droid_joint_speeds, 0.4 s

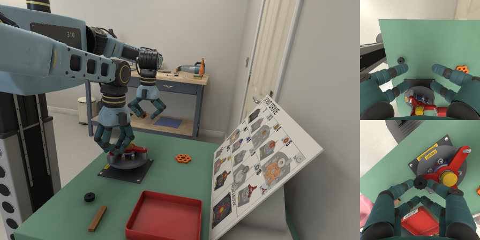R joints 94 40 -106 124 -95 77 -154, 358 -98 100, 0 0 -100, 52 86 0, 20, tips 19 -18 131, 19 19 132, -19 7 127, -19 -7 127. L joints 68 50 -76 129 -103 96 79, 358 143 118, 0 0 -100, 100 5 0, 38, tips 19 27 112, 19 -27 112, -19 -27 111, -19 27 112. Torso joints 735. Base. Camera 647 -584 403, -20 92 -34, 97 24 9

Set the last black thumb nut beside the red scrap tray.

[0.01, 0.00, 0.03, 0.00, 0.03, 0.02, -0.05, 0.95, 0.000, 0.000, 0.000, 0.000, 0.000, 0.000, 0.000, 0.000, 0.000, 0.000, 0.000, 0.000, 0.00, 0.00, 0.00, 0.00, 0.00, 0.00, 0.00, 0.66, 0.000, 0.000, 0.000, 0.000, 0.000, 0.000, 0.000, 0.000, 0.000, 0.000, 0.000, 0.000, 0.000, 0.000, 0.000, 0.000]
